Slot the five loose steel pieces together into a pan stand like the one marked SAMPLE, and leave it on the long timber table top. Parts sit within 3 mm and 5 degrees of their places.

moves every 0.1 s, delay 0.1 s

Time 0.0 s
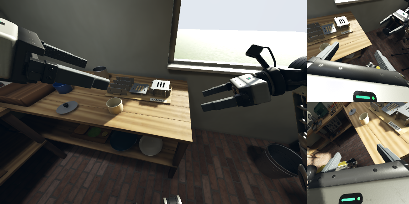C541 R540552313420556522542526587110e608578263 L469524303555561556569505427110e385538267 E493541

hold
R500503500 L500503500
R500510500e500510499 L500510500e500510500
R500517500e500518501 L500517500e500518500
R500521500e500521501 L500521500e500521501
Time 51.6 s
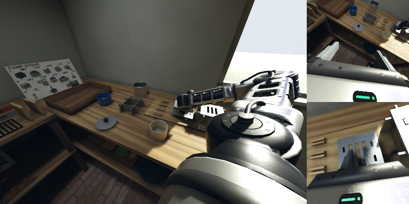C532 R553604390528570565592500461032e591531321 L427527257500561579600505496110e392542173 E449533

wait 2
R498489501
R493479502
R477477504
R461482507
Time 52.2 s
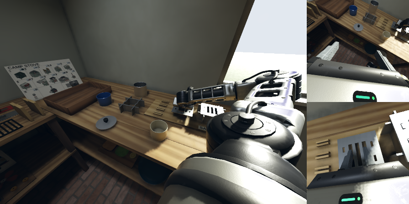C532 R548598391528571565592500461032e590531322 L427527257500561579600505496110e391542173 E449533

R451488509500499500500
R450493509500498500500
R450495509
R449495510501499500500
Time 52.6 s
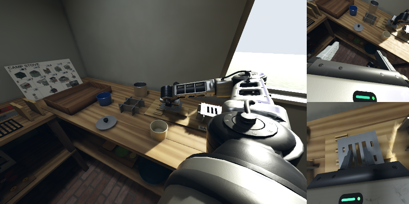C532 R526595395527571565593500462032e576536334 L427527257500561579600505497110e392542173 E449533

R449495510501498500500
R450496509e458504521
R450495509
R450494509501498500500
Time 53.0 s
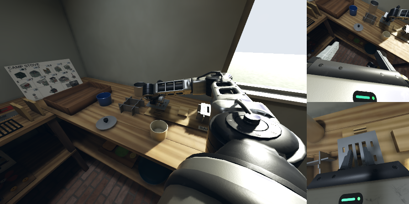C532 R504593400526571566593500463032e557539343 L427528257500561579600505496110e392542173 E449533

R450496508
R450495508
R449495509500499501500
R450495509501498501500
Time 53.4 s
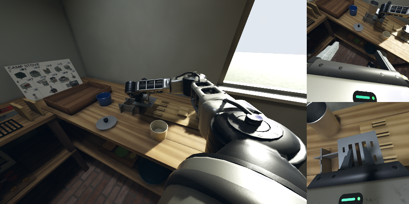C532 R482592404525571566594500465032e536541347 L427528257500561579600505497110e392542173 E449533

R452495508501498500500
R456497508
R469503506
R483508503501499500500
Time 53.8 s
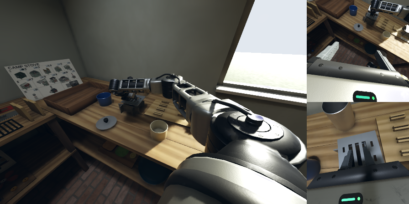C532 R463592407524571566594500466032e517543345 L427528257500561579600505497110e392542173 E449533

R494509502
R498507500
R500503500
hold
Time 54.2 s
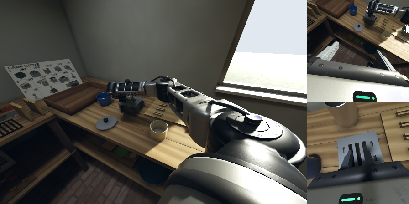C532 R461596407524570567594500467032e514544344 L427528257500561579600505496110e392542173 E449533

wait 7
R500499499
hold
hold
hold
R500502499
R500505499
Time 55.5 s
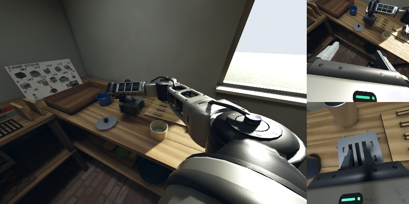C532 R462596407524570567594500467032e515545344 L427528257500561579600505496110e392542173 E449533

hold
R500500500
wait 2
R500501500500500500510
R500501500500500500504
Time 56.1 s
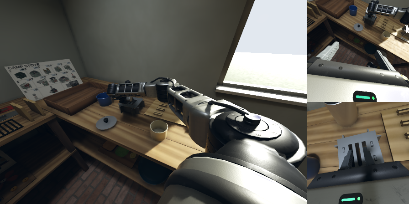C532 R462597407523570567594500467032e514545344 L427528257500561579600505496110e392542173 E449533

R500500499
R500500499500500500497
hold
hold
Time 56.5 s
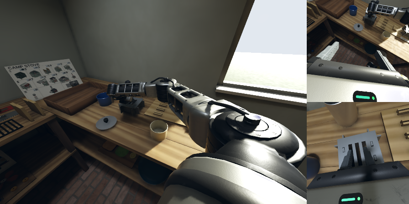C532 R462597407523570567594500467033e514545344 L427528257500561579600505496110e392542173 E449533

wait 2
R500492500e501492501
R500482499500500500503
R498471494
R496465488
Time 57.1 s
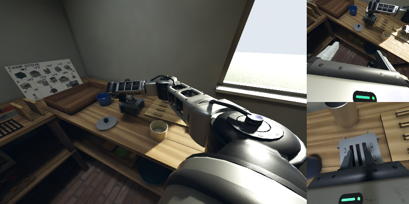C532 R462592407523570567594500467036e515541345 L427528257500561579600505496110e392542173 E449533

R495465486
R495470487
R496478490
R498485493
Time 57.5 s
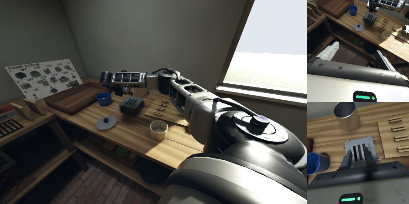C532 R459578401523570567594500467036e516536345 L427528257500561579600505496110e392542173 E449533

R499491495
R499494497499500500540
R499497499500500500540
R500499500500500500540
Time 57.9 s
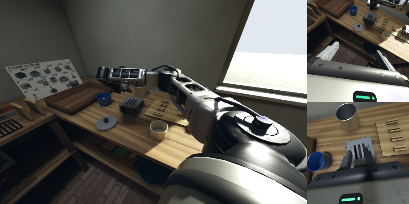C532 R459574399523571567594500467053e516534345 L427528257500561579600505496110e392542173 E449533

R500500500500500500540
R500500500500500500533
hold
hold
